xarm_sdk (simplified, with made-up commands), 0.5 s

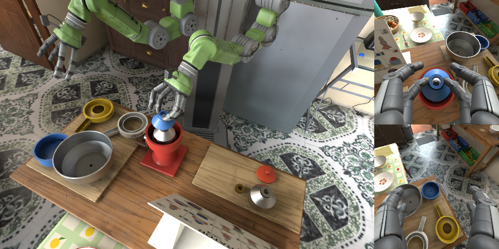R 463 -569 360, 51 -49 -71, -70 -72 0, 126, tips 18 -74 147, 18 74 147, -18 74 147, -18 -74 147. L 564 -190 284, 55 -46 -69, -65 -76 0, 51, tips 18 33 147, 18 -34 147, -18 -21 149, -18 21 149. Base. Camera 1051 -93 807, -65 -1 -76, -8 100 5
right.set_servo_cartesian([462.9, -568.6, 359.9, -179.7, -45.0, -44.3])
right.set_gripper_position(850)
right.move_thumb(18.4, -73.9, 146.7)
right.move_index(18.4, 73.7, 146.7)
right.move_middle(-18.4, 73.8, 146.7)
right.move_ring(-18.4, -73.7, 146.7)
left.set_servo_cartesian([564.2, -190.2, 284.1, -179.6, -46.1, -40.6])
left.set_gripper_position(343)
left.move_thumb(18.4, 33.3, 146.6)
left.move_index(18.4, -33.6, 146.7)
left.move_middle(-18.4, -21.1, 149.1)
left.move_ring(-18.4, 20.9, 149.1)
base.move(0.0, 0.0, 0.0)

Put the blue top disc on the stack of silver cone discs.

right.set_servo_cartesian([463.0, -568.2, 360.0, -179.7, -45.0, -44.2])
right.move_thumb(18.4, -73.8, 146.7)
right.move_index(18.4, 73.6, 146.7)
right.move_middle(-18.4, 73.6, 146.7)
right.move_ring(-18.4, -73.6, 146.7)
left.set_servo_cartesian([563.9, -190.0, 233.3, -179.6, -46.2, -40.6])
left.set_gripper_position(341)
left.move_thumb(18.4, 33.9, 146.6)
left.move_index(18.4, -33.9, 146.6)
left.move_middle(-18.4, -11.6, 146.8)
left.move_ring(-18.4, 11.0, 146.5)
base.move(0.0, -0.1, 0.0)
